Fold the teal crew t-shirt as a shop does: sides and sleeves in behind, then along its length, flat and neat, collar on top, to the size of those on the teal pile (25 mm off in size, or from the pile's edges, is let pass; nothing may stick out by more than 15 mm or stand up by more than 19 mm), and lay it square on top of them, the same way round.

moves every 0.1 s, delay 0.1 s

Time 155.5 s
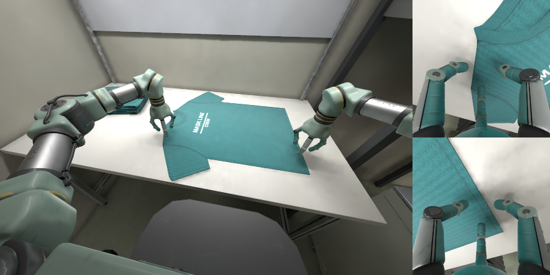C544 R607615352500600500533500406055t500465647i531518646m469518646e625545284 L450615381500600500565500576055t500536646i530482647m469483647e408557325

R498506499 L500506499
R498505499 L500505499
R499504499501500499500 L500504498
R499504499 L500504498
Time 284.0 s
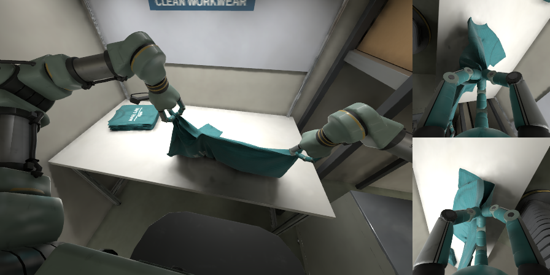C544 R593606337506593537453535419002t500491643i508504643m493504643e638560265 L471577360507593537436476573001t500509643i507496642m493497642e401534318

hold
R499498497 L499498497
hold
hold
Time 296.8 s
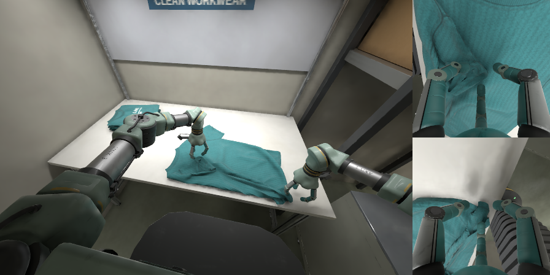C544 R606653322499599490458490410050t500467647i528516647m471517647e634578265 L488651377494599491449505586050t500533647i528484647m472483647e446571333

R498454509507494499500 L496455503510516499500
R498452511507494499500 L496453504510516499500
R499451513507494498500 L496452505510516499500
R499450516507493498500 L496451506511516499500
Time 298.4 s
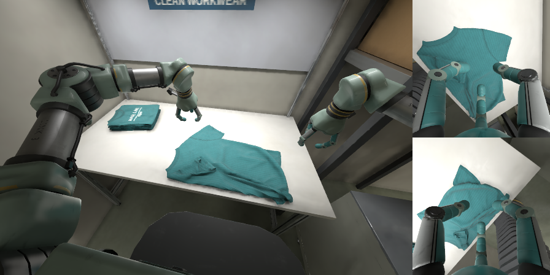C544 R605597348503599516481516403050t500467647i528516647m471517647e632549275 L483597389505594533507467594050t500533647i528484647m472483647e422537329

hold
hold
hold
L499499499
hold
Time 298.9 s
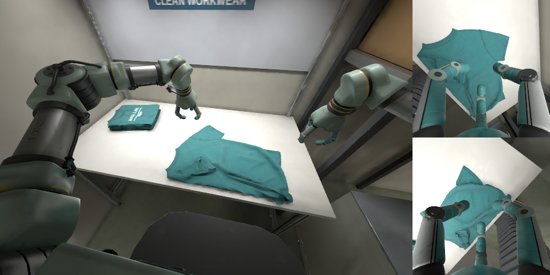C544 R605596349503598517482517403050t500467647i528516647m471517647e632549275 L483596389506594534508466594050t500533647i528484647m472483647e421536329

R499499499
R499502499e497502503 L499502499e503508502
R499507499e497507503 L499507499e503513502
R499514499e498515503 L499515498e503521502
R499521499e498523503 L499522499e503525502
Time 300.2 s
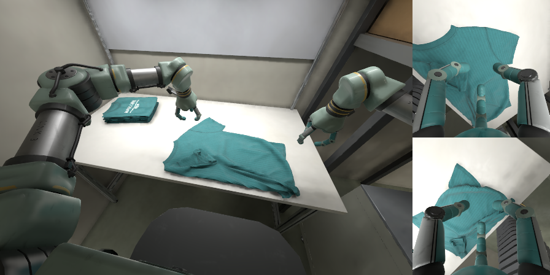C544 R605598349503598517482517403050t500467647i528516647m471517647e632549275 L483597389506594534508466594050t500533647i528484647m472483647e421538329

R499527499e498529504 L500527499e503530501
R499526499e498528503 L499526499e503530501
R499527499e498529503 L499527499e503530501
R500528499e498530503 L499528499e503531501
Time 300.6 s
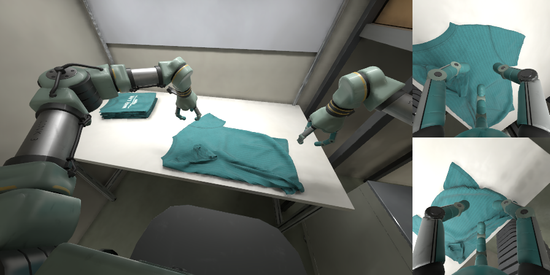C544 R605597349503598517482517403050t500467647i528516647m471517647e632549275 L483597390506594534508466594050t500533647i528484647m472483647e421538329

R500528499e498530503 L499528499e503531501
R500528499e498531503 L499528499e503531501
R499525499e498529503 L499526499e503530501
R499521499e497527504 L499521498e503527501
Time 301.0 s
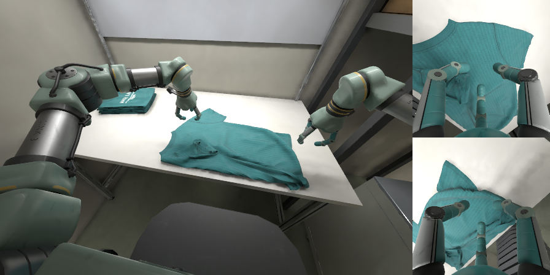C544 R605597349503598517482517403050t500467647i528516647m471517647e632549275 L483597390506594534508466594050t500533647i528484647m472483647e421538329

R499514499e497519504 L499514498e503520501
R499507499 L500507499
L500502499
hold
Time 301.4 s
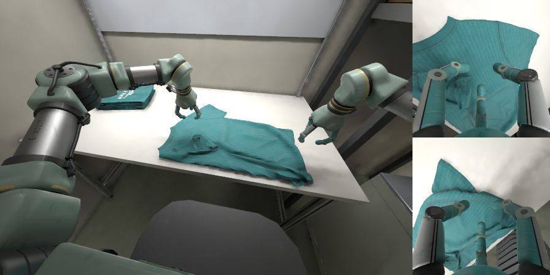C544 R605596350503598517482518403050t500467647i528516647m471517647e632548276 L483595390506594534508466594050t500533647i528484647m472483647e421537329

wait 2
L499500499
hold
B503500500
B511500500
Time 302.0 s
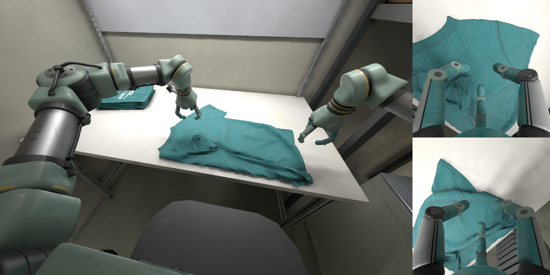C544 R605596350503598517482518403050t500467647i528516647m471517647e632548276 L483596390506594534508466594050t500533647i528484647m472483647e421537329

B523500500
R500501502 B535500500
B543500500
B545500500
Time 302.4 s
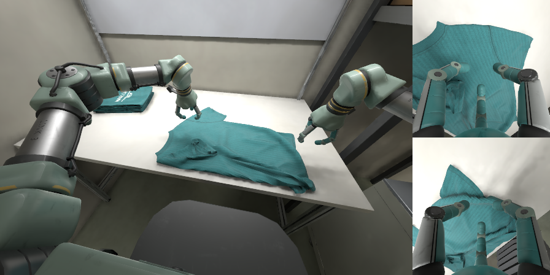C544 R605596351503598517482517403050t500467647i528516647m471517647e632548277 L483596391506594534508466594050t500533647i528484647m472483647e422538330

B543500500
B536500500
B526500500
B514500500
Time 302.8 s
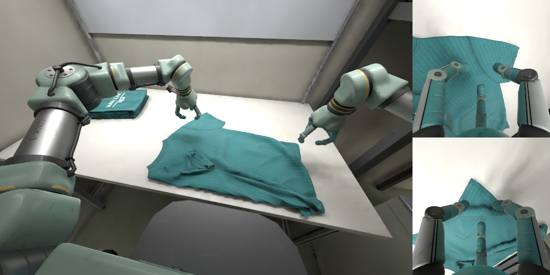C544 R605596349503599517482517403050t500467647i528516647m471517647e632548274 L483596389506594533508466594050t500533647i528484647m472483647e421537327

hold
hold
hold
hold
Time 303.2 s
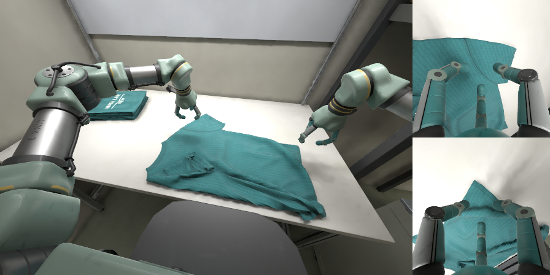C544 R605595349503598518482518403050t500467647i528516647m471517647e632548276 L483595389506594534508466594050t500533647i528484647m472483647e421537329

hold
hold
hold
hold
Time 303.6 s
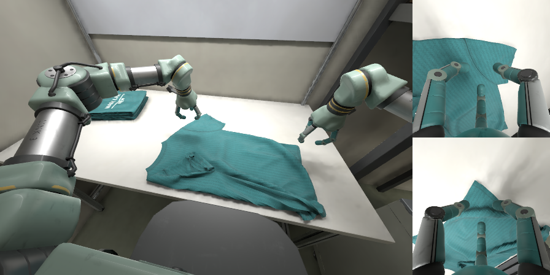C544 R605596349503598517482517403050t500467647i528516647m471517647e632548275 L483596389506594534508466594050t500533647i528484647m472483647e421537329

hold
hold
hold
R499499497t500495500i505503500m496502500 L500499497t500505500i504497500m496498500
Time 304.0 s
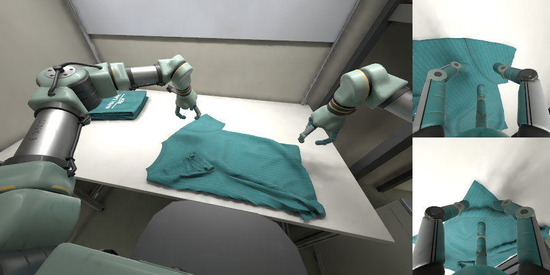C544 R605596349503598517482517403050t500467647i528516647m471517647e632548275 L483596390506594534508466594050t500533647i528484647m472483647e421537329

R498499493 L500499493499500500500
R497500486499500500500i504502500 L499500488498501500500m496498500
R496501479498500500500 L499501482497501501500i502499500
R495503472497500501500 L499502476495501501500
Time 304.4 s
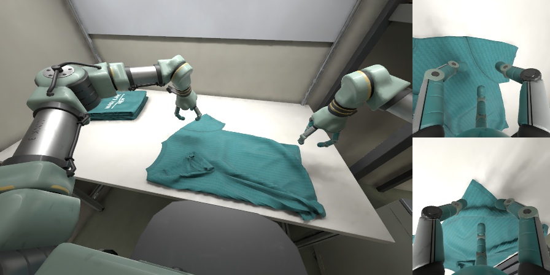C544 R604597345503599516482516403060t500462647i533519647m468519647e633548273 L483596386506595531509468594060t500538647i532481647m467481647e420537329

R494504465497500501500 L500503470494501502500
R493504459496500501500 L501503465492502502500
R492504455496500501500 L501504461492503502500
R491505453496500501500 L500504459491502502500
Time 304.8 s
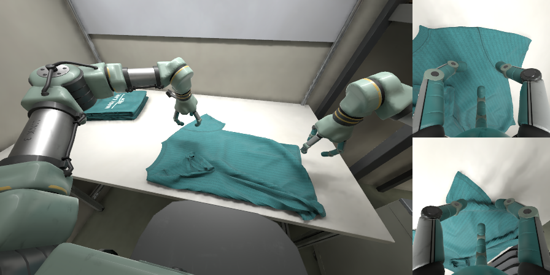C544 R603598334503599513482513403060t500462647i533519647m467519647e637549266 L483598376504597525512475596060t500538647i533481647m467481647e418536328

R491505452496500501500 L500504459491502502500
R491505452495500501500 L500504459491502502500
R491505452495500501500 L500504459491502502500
R491505452495500501500 L500504459492502501500
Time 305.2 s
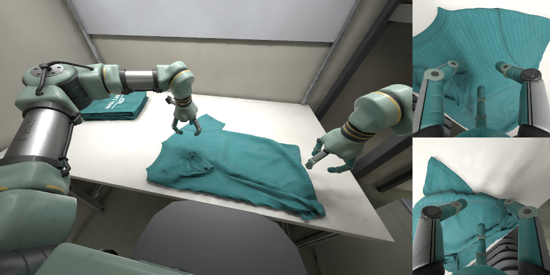C544 R600600318502600508482508402060t500462647i533519647m467519647e641551258 L483599362503599515514485598060t500538647i533481647m467481647e417536327

R491505452495500501500 L500504459492502501500
R492505454495500501500 L500504461492503502500
R492505458496500501500 L500504464492502502500
R494504465496500501500 L500504469493502502500
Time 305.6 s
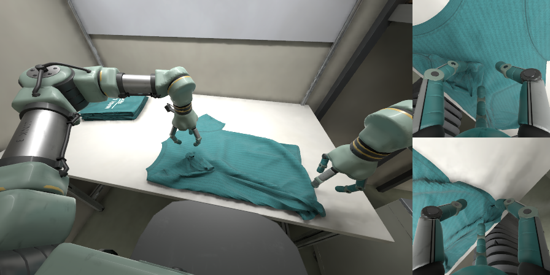C544 R597602303501600503481503402060t500462647i533519647m467519647e644552250 L484601349501600506517494598060t500538647i533481647m467481647e416536327

R495503471 L500503475494501501500
R496501480 L500502482
R497500486 L500500488497501500500
R497499492499500500500
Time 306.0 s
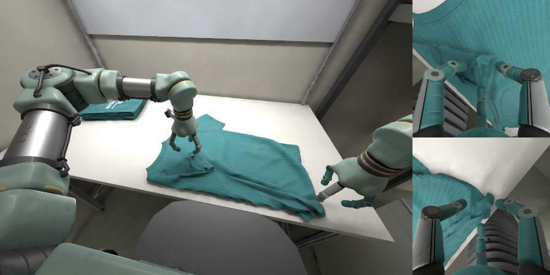C544 R596603295500600501482501402060t500462647i533519647m467519647e646553245 L484602343500600501518499598060t500538647i533481647m467481647e415537327

L499499497
L499499499500500500500
hold
hold
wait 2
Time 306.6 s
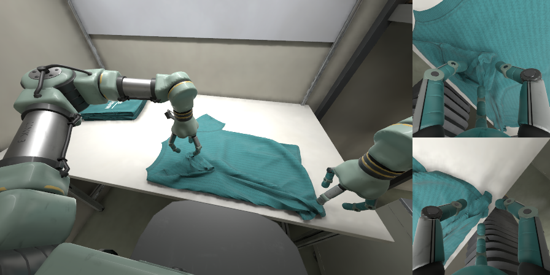C544 R596604294500600500482500402060t500462647i533519647m467519647e646553245 L484602342500600500519500598060t500538647i533481647m467481647e415537327

hold
L500500501
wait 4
R500499499500499500500t500505500i495497500m505497500 L502499498500499500500t500495500i496503500m505503500
R500500499500498500500 L505499496500498500500
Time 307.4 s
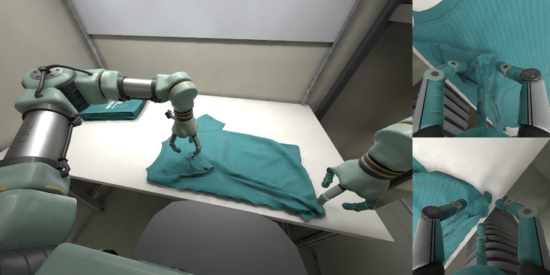C544 R596604294500600500482500402058t500463647i532519647m468518647e646553245 L484603342500600500518500598059t500537647i532481647m468481647e416537327

R501501498500496500500t500505500m505497500 L512499493500496500500t500495500i496502500
R501502496500494500500t500505500i495497500m505497500 L518500489500494500500t500495500i496502500m505503500
R502504495500491500500t500505500 L525501486500491500500t500495500i496502500
R502506495500489500500t500508498i490494497m510494497 L528503484500488500500t500498500i498501500m501501500
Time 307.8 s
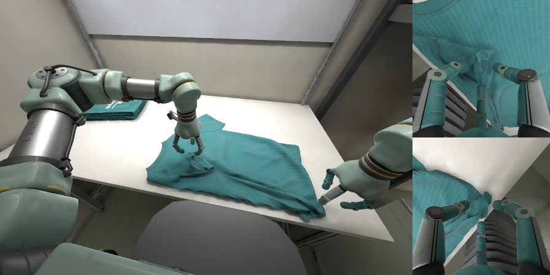C544 R596604294500600500486500401046t500469647i527515647m474515647e646553244 L489603340500600500514500599047t500531647i528484647m473484647e421538329

R502508495500487500500t500502500i498499500m501499500 L530506483500487500500t500493498i491505497m509505497
R502510495500486500500 L529508483500486500500t500499500i498501500m501501500
R502512495500485500500m497502501 L527512484500486500500t500494498i493504497m508505497
R502514496500485500500 L524514486500486499500t500502501i502499501m497498501
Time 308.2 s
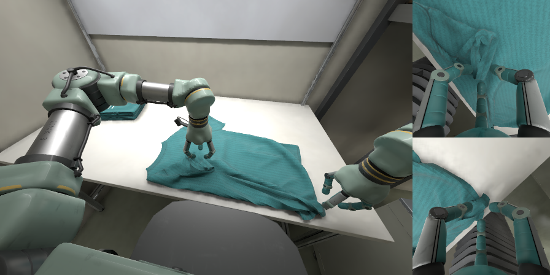C544 R597608292500600500503500400039t500472647i523514646m476514647e646554242 L500606335499600500497500600036t500526646i522487645m478488646e430541332

R501516497500486500500 L520517488500486499500i502499501
R501518497501486500500 L516519490500486499500
R500519497501486500500 L512521492500486500500m498499501
R500520497500487500500 L509521494501486500500
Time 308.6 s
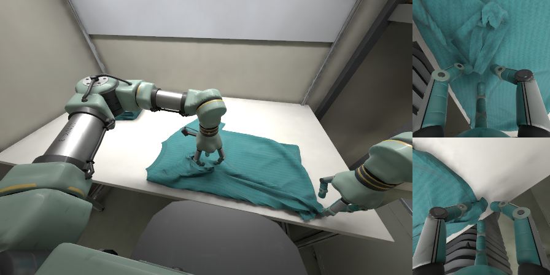C544 R598613291500600500518500402040t500472647i524514647m476514647e646556240 L505611331500600500483500598039t500528646i524486646m476486646e436546334

R499517498500488500500 L506520496500488500500
R499515499500491500500 L503518497500490500500
R499511499501493500500 L501514499500493500500
R499507499500496499500 L500509499
